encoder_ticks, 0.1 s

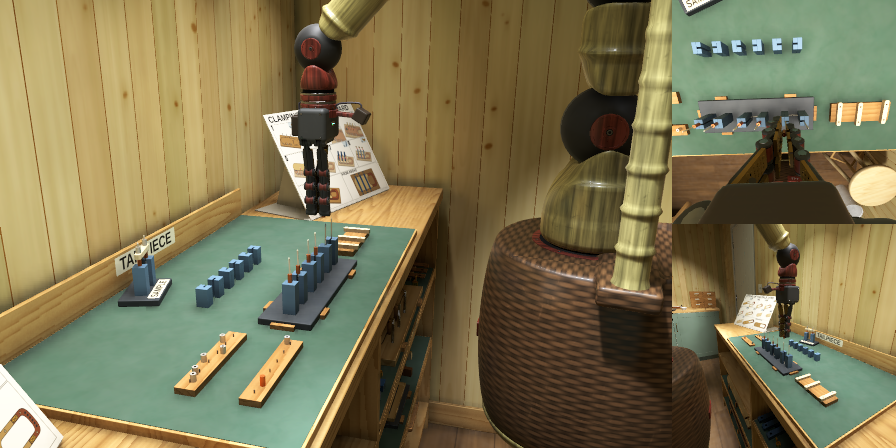R joints -10 0 33 104 1 44 -1, 497 81 158, 0 1 -100, 17 -99 -1, 6. Torso joints 267. Camera 15 1031 444, 41 -87 -29, -90 -43 0
1940,2046,2419,3231,2056,2543,2041,6,267

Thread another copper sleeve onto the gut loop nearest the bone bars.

1943,2045,2422,3233,2056,2539,2038,0,267
